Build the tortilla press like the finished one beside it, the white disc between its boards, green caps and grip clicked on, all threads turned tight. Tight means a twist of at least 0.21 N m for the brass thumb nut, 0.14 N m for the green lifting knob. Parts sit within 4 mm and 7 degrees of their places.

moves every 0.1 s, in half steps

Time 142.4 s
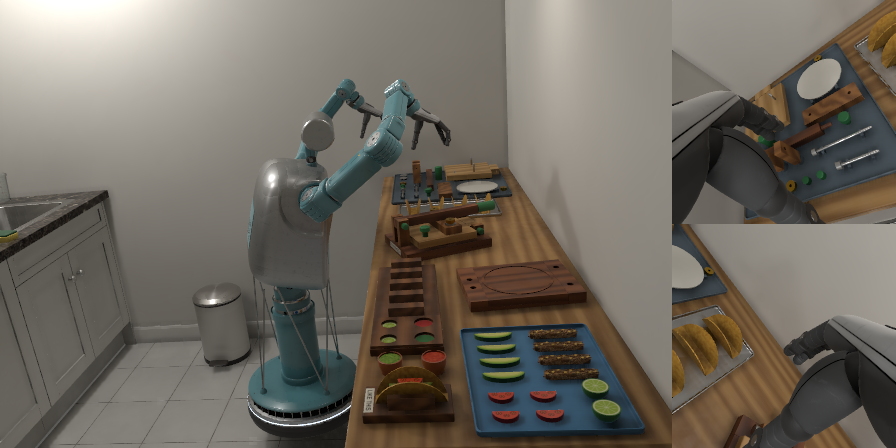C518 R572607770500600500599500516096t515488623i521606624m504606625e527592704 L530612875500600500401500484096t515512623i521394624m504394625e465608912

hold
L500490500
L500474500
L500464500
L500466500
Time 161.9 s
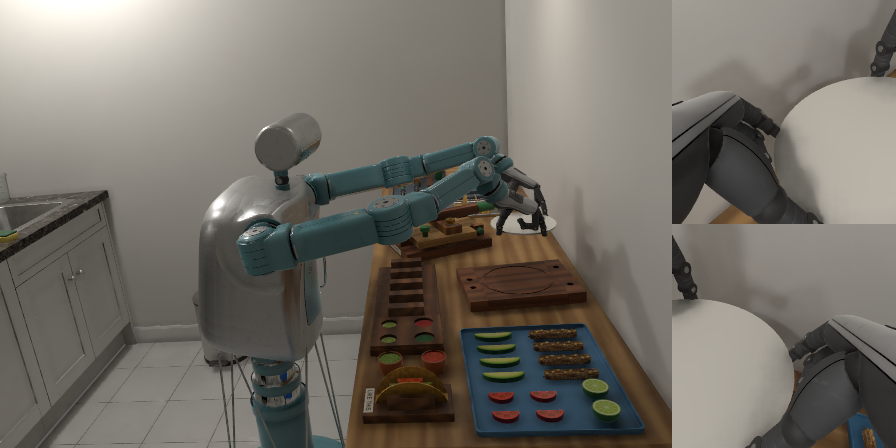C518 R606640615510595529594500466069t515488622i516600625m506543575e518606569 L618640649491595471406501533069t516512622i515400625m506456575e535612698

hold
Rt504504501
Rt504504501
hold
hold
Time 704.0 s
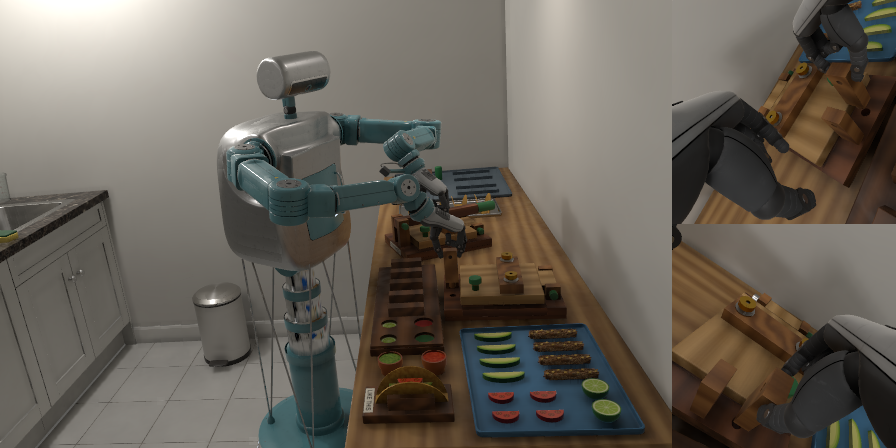C518 R557646605503599517598500482017t515524624i515567625m507545562e463592576 L553633643498600501418498557029t515484625i515423625m507456574e563590724

R501522502500498500500
hold
hold
hold
hold
R502500499501500502500
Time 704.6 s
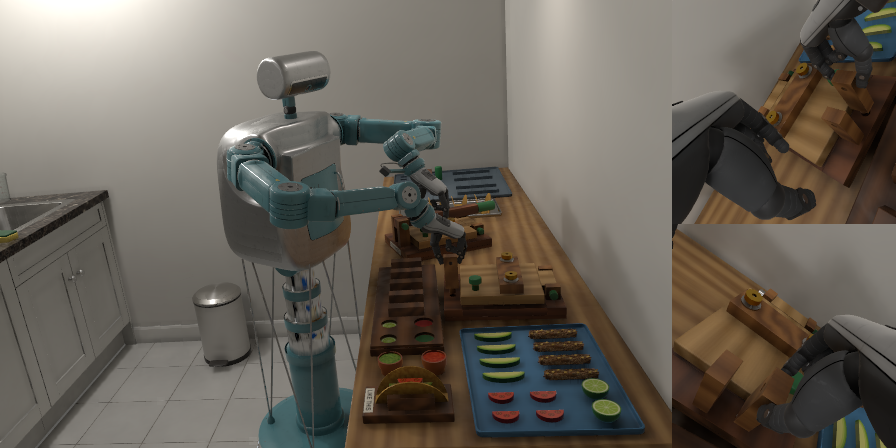C518 R557649605503599517599500483017t515524624i515567625m507545562e463593577 L553633643498600501418498557029t515484625i515423625m507456574e563590724

R503502497503500503500
R502506499
R500510500
R500514500
R500512500
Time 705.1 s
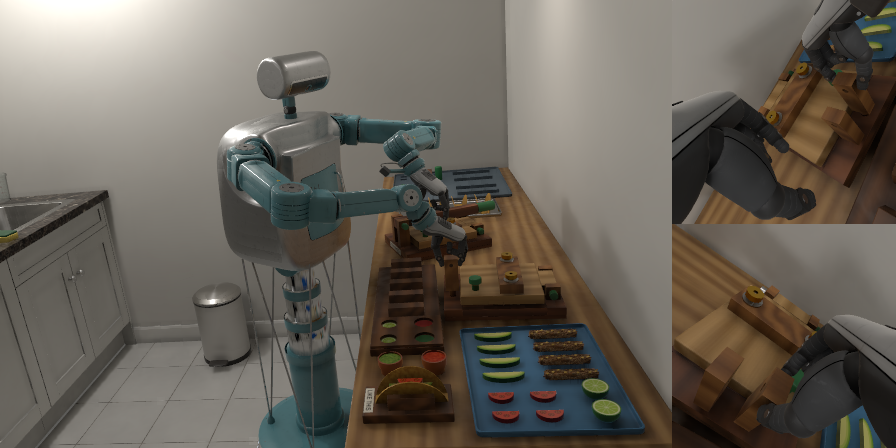C518 R557651605502598518599501483017t515524624i515567625m507545562e463594577 L553633643498600501418498557029t515484625i515423625m507456574e563590724

R500508500
hold
hold
hold
R500510500
R500520500
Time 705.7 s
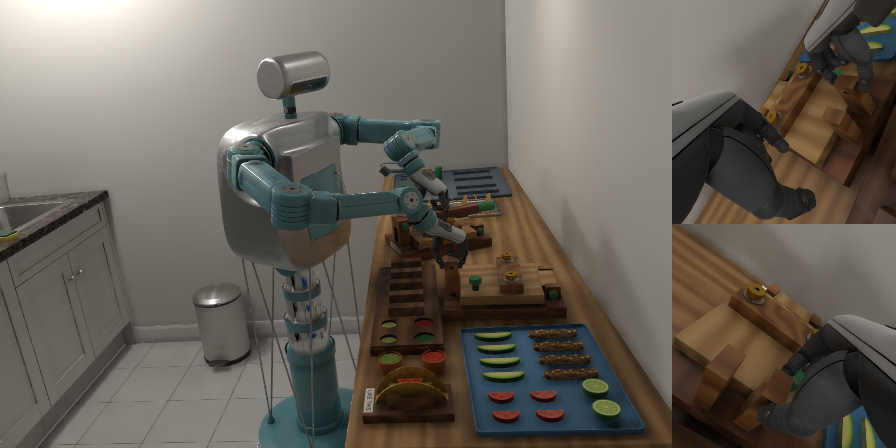C518 R557653605502598518599501483017t515524624i515567625m507545562e464595577 L553633643498600501418498557029t515484625i515423625m507456574e563590724

R500516500
R500506500
hold
hold
Rt500515496i502486496
Rt500505499i501495499
